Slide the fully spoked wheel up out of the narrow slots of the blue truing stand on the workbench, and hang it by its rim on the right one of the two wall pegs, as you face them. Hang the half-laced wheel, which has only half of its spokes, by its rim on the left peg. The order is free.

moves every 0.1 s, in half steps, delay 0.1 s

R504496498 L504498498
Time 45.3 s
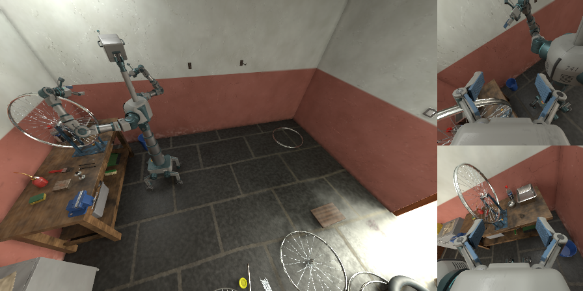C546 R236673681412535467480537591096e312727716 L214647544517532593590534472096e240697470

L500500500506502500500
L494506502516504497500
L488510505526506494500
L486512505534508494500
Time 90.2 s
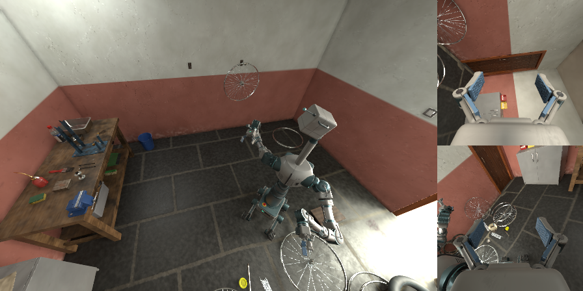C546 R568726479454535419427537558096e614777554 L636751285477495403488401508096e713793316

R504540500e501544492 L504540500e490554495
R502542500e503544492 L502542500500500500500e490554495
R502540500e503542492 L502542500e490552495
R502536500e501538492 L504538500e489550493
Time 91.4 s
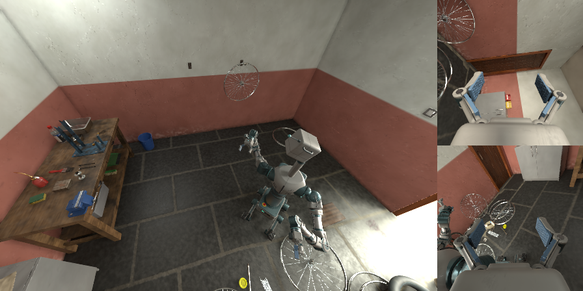C546 R568755479454535419427537558096e616807548 L636781285477495403488401508096e707828312

R504538502e501542488 L504536502e483554491
R504540502e501544488 L502538500e483556491
R502540502e499546488 L502540500e482556493
R504538502e499542488 L504536502e482554493
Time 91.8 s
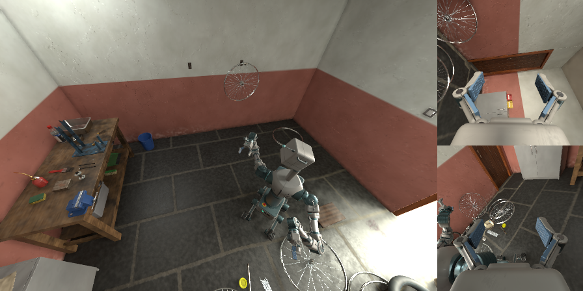C546 R568763479453535419427537558096e617817545 L636788285477495403488401508096e704840310

R504532502e499538488 L504528502e479550491
R504524504e497530488 L504522502e477544489
R504518504e497524492 L504516502e482534493
R504512502498500500500 L504508504498500502500e488524499
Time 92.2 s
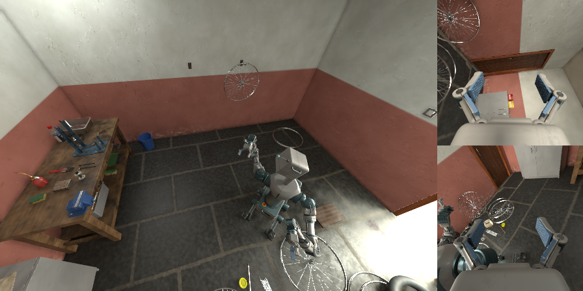C546 R568772480453535419427537558096e617826542 L636796285477495403487401508096e699851308

R506506504 Le492516503
L504498502
hold
hold
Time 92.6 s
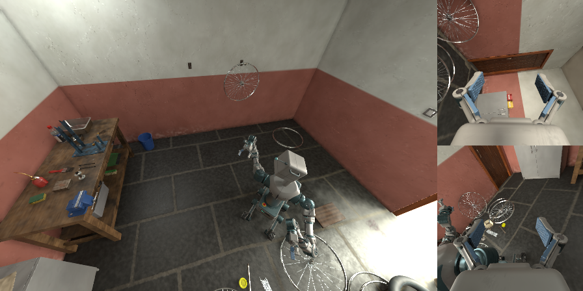C546 R568773480453534419427537557096e617829542 L636796286477494403489401509096e697854308

L502502500
hold
R502502498 L502506500e494516506
R500514496502500500500e494512496 L500524498502500500500e481546511
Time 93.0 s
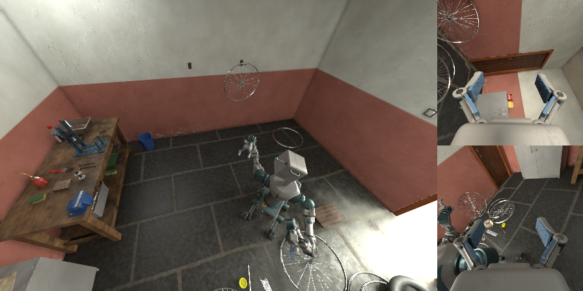C546 R568773480453535419427537557096e617829542 L636797286477494403488401509096e697854308

R498530494e491528491 L498542496e469572512
R498538494e491540487 L500546496e463580510
R504536500e493542486 L504534500e462570508
R509524507e493534490 L506512506e464550508
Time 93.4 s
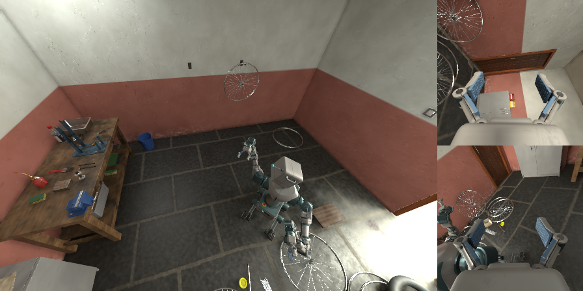C546 R567781479454536419427537558096e616835540 L636806285477496403488401507096e692867310

R509506509498500502500 L506496506496498502500e475526512
R506498506 L506492506e491512509
Le500506506
L502500500
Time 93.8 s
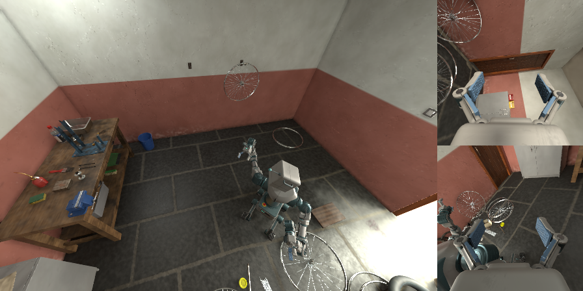C546 R569783480453534419427537557096e615840538 L636806286477494403489401509096e686874312

hold
L502504496504500498500
L507520484512502493500
L512538469519506491500
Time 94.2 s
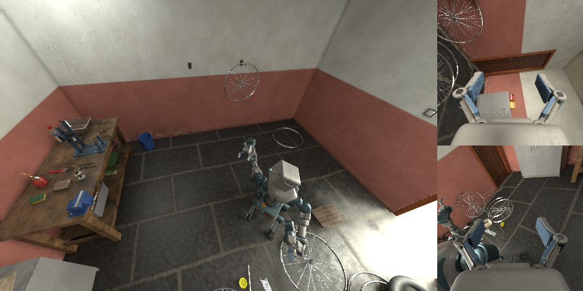C546 R568783480453534419427537558096e615840538 L636807285477496403487401507096e686874312

L515554461525508486500
L519564459529510482500
L522570462531514482500
L524572468531516484500
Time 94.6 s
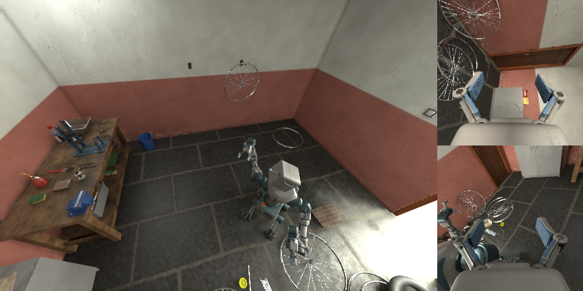C546 R568783480453535419427537558096e615840538 L639820277471517406475404490096e692877313

L524576474531518484500
L525582482529520484500
L527588488525522484500
L528592496523522484500e559538540
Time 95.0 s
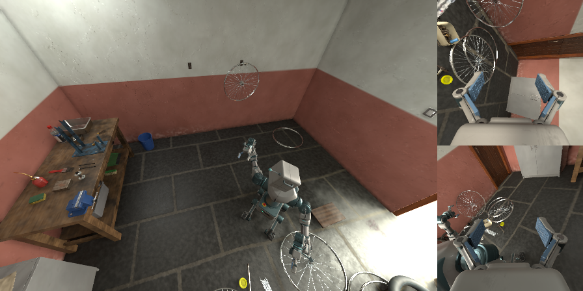C546 R568783480453535419427537557096e615840538 L643835272463539415463411475096e703883316

L526600504521524485500e559542550
L527602512517526487500e566540556
L527606518515526487500e570538560
L526602524511524487500e568530564
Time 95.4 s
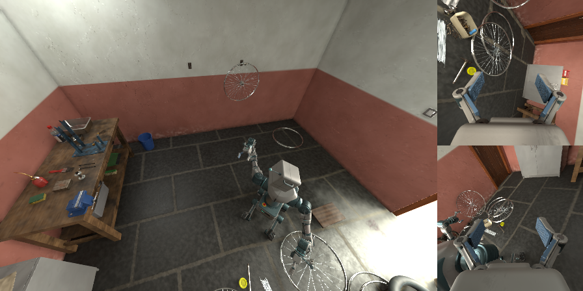C546 R568783480453535419427537558096e615840538 L649860273454556432446421472096e717891326

L524602528507522487500e567526570
L524600532505520488500e563520574
L527602538503518488500e561516576
L529596540501516486500e557510574
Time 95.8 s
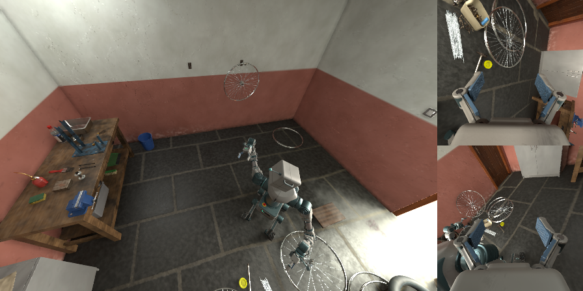C546 R569783480453535419427537558096e615840538 L654880278449564442435427477096e733897341

L529596542499514486500e553506573
L531594542497514486500e551500573
L533594544497512484500e547496573
L535592544497510484500e541492569
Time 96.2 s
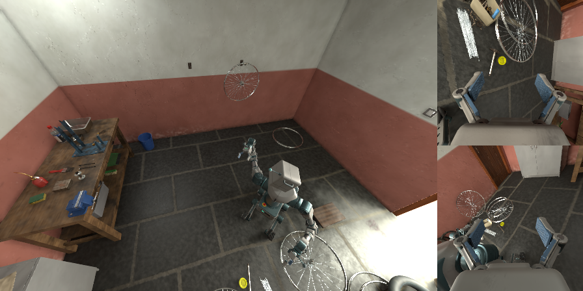C546 R569783480453535419427537558096e615840538 L660901287450569447426435486096e746899358

L539592546497508484500e539490568
L541592545497508482500e532488564
L545590543495506480500e526488560
L547588543495506480500e522488555
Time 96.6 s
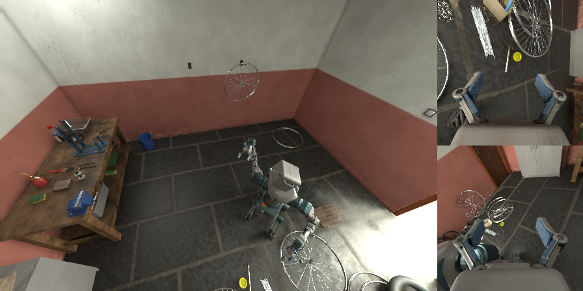C546 R569783480453535419427537558096e615840538 L669924297456574448416446494096e755896372

L547590545497506478500e515490551
L547588541496504476500e507492546
L547588539496504476500e501496542
L547590539498504476500e497500538
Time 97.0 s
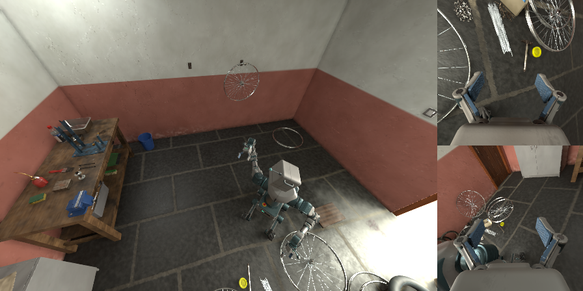C546 R569783480453535419427537558096e615840538 L680944305467578447408460499096e759893384

L547592539498504474500e490504535
L545590539500504474500e484508529
L541592539502506474500e479512523
L537594542504506474500e473516520
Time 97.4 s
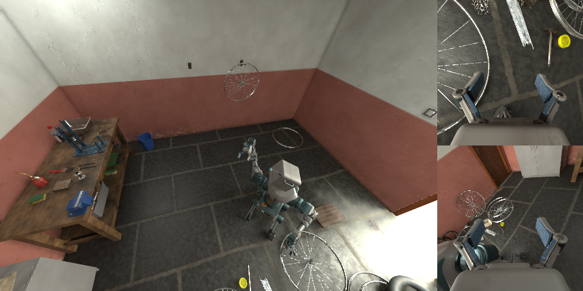C546 R569783480453535419427537558096e615840538 L690965313480583447402478503096e757894392

L533594542504506474500e469520516
L525592544506508474500e465522510
L517592549508508473500
L511584547509508477500
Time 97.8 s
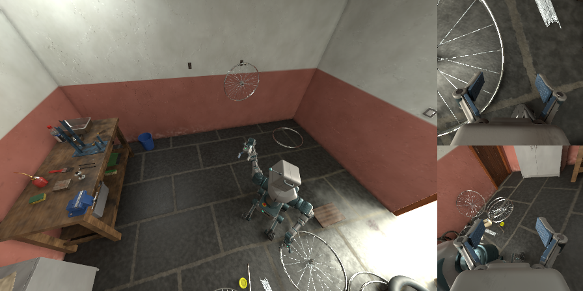C546 R568783480453535419427537558096e615840538 L697986322495587451400498508096e751898396

L507566542509508481500
L502542530507508487500
L501520516
hold
